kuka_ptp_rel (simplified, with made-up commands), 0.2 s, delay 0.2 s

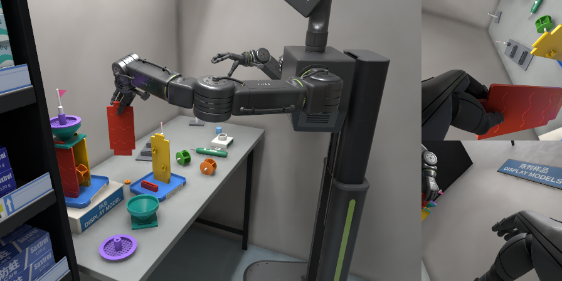R joints -34 35 66 136 109 -52 -32, 352 -373 357, 69 33 -65, 59 27 76, 81, tips 13 -10 103, 18 89 104, 3 90 105, -11 90 102, -24 88 86. L joints 92 28 -84 67 108 -56 -73, 670 74 310, 51 -2 -86, 10 99 4, 0, tips 14 -33 104, 18 -46 105, 3 -44 105, -11 -41 102, -23 -42 92. Torso joints 766. Base. Camera 325 1114 675, 4 -91 -40, -100 -5 1

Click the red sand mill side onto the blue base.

R: PTP_REL {A1 0.00, A2 0.09, A3 0.02, A4 0.01, A5 -0.03, A6 0.03, A7 0.11}
L: PTP_REL {A1 -1.87, A2 0.59, A3 0.50, A4 1.37, A5 3.63, A6 -2.64, A7 -8.16}
